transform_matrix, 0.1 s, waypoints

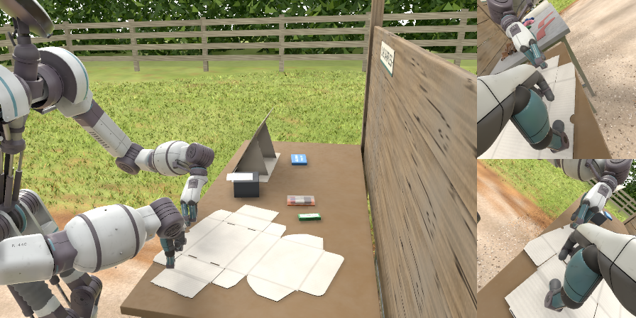R 528 -126 43, 0 7 -100, -3 100 7, 28, tips 24 25 133, 24 92 136, 9 54 93. L 531 89 46, 0 -7 -100, -2 100 -7, 29, tips 25 -24 134, 25 -92 135, 9 -55 93. Base. Camera 864 -1166 758, -11 93 -34, 99 11 -3
right matrix: -1.000 -0.027 0.003 0.528 -0.026 0.997 0.073 -0.126 -0.005 0.073 -0.997 0.043; gripper: 0.028; thumb: 0.024 0.025 0.133; index: 0.024 0.092 0.136; middle: 0.009 0.054 0.093
left matrix: -1.000 -0.020 0.001 0.531 -0.020 0.997 -0.069 0.089 0.001 -0.069 -0.998 0.046; gripper: 0.029; thumb: 0.025 -0.024 0.134; index: 0.025 -0.092 0.135; middle: 0.009 -0.055 0.093
base: 0.000 0.000 0.000

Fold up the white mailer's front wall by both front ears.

right matrix: -0.991 0.134 0.010 0.512 0.135 0.989 0.067 -0.118 -0.001 0.068 -0.998 0.039; gripper: 0.027; thumb: 0.024 0.026 0.133; index: 0.024 0.092 0.135; middle: 0.009 0.055 0.092
left matrix: -0.997 0.080 -0.006 0.556 0.080 0.994 -0.069 0.124 0.001 -0.070 -0.998 0.043; thumb: 0.024 -0.024 0.134
